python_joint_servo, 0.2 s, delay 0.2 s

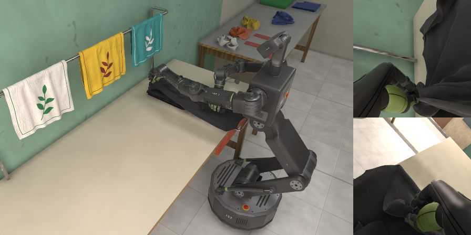R joints 65 23 -74 119 82 -70 -16, 285 56 849, -1 0 -100, -29 96 0, 0, tips 14 38 125, 21 51 126, 2 50 127, -13 47 122, -28 49 109. L joints 80 5 -60 26 79 -45 -63, 767 79 887, 48 12 -87, -43 90 -11, 0, tips 14 -41 124, 22 -54 127, 3 -50 124, -13 -47 121, -28 -49 109. Torso joints 337. Base. Camera -271 1438 1968, 41 -66 -63, -84 -55 3
right.servo_j([1.129, 0.395, -1.296, 2.080, 1.435, -1.222, -0.282])
right.gripper.move(0.000)
right.move_thumb(0.014, 0.038, 0.125)
right.move_index(0.021, 0.051, 0.126)
right.move_middle(0.002, 0.050, 0.127)
right.move_ring(-0.013, 0.047, 0.122)
right.move_little(-0.028, 0.049, 0.109)
left.servo_j([1.394, 0.086, -1.055, 0.460, 1.372, -0.780, -1.093])
left.gripper.move(0.000)
left.move_thumb(0.014, -0.041, 0.124)
left.move_index(0.022, -0.054, 0.127)
left.move_middle(0.003, -0.050, 0.124)
left.move_ring(-0.013, -0.047, 0.121)
left.move_little(-0.028, -0.049, 0.109)
torso.move(0.337)
base.move(0.000, 0.000, 0.000)

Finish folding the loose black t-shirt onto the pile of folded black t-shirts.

right.servo_j([1.136, 0.399, -1.288, 2.088, 1.442, -1.227, -0.274])
right.move_thumb(0.020, 0.078, 0.104)
right.move_index(0.019, 0.030, 0.116)
right.move_middle(0.005, 0.036, 0.119)
left.move_thumb(0.021, -0.078, 0.103)
left.move_index(0.019, -0.028, 0.115)
left.move_middle(0.005, -0.041, 0.119)
left.move_ring(-0.013, -0.047, 0.122)
